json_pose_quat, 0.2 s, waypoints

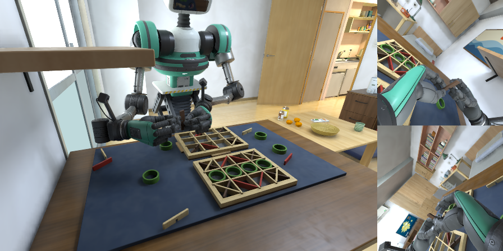R 523 -252 174, -12 99 7, 99 12 0, 18, tips 15 30 125, 24 63 126, 6 63 125, -10 40 66, -21 39 60. L 513 -206 146, 28 -96 -9, -96 -28 4, 1, tips 15 -39 124, 24 -54 126, 7 -55 126, -11 -43 56, -22 -41 51. Base. Camera 1019 -441 384, -83 40 -40, 44 90 -1
{"right": {"position": [0.523, -0.252, 0.174], "rotation": [0.549, -0.452, -0.511, -0.483], "gripper": 0.018, "thumb": [0.015, 0.030, 0.125], "index": [0.024, 0.063, 0.126], "middle": [0.006, 0.063, 0.125], "ring": [-0.010, 0.040, 0.066], "little": [-0.021, 0.039, 0.060]}, "left": {"position": [0.513, -0.206, 0.146], "rotation": [0.417, 0.599, -0.431, 0.530], "gripper": 0.001, "thumb": [0.015, -0.039, 0.124], "index": [0.024, -0.054, 0.126], "middle": [0.007, -0.055, 0.126], "ring": [-0.011, -0.043, 0.056], "little": [-0.022, -0.041, 0.051]}, "base": [0.000, 0.000, 0.000]}

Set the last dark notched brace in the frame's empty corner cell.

{"right": {"position": [0.520, -0.241, 0.176], "rotation": [0.549, -0.455, -0.507, -0.484], "gripper": 0.017, "index": [0.024, 0.063, 0.125], "ring": [-0.010, 0.040, 0.067], "little": [-0.021, 0.040, 0.060]}, "left": {"gripper": 0.000, "thumb": [0.017, -0.049, 0.121], "index": [0.023, -0.048, 0.124], "middle": [0.006, -0.050, 0.123], "little": [-0.021, -0.041, 0.052]}}
